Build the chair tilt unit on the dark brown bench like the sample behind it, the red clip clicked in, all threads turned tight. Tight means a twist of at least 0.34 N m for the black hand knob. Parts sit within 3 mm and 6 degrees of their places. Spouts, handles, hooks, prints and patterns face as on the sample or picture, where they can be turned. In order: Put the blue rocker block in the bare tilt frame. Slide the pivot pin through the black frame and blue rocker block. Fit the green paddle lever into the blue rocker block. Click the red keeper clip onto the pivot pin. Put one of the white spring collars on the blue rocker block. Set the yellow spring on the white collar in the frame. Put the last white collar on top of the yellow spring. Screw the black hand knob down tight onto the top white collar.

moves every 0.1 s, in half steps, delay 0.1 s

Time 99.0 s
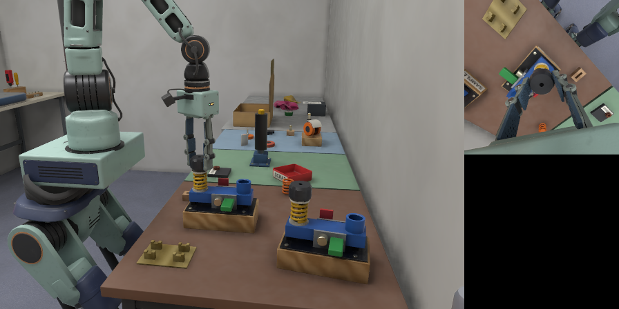C517 R483576489500600500436500576048e423442490

hold
hold
R500500500500500500500
hold
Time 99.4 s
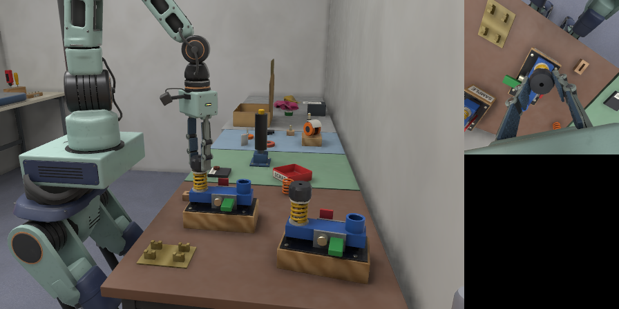C517 R483576489500600500442500581048e423442490

hold
hold
R500500500500500500500
hold
hold
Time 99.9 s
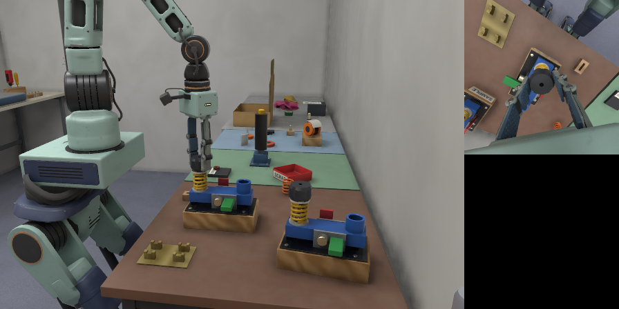C517 R483576489500600500442500581048e423442490

hold
hold
R500500500500500500510
hold
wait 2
